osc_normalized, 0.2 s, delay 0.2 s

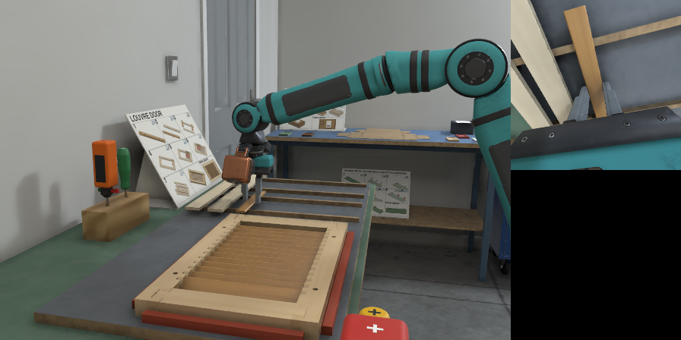R 775 -267 41, 0 0 -100, -98 18 0, 25. Camera 662 1038 387, 8 -98 -20, -100 -8 0

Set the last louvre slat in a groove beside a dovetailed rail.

[-0.004, 0.086, 0.125, -0.029, -0.019, -0.062, 1.00]
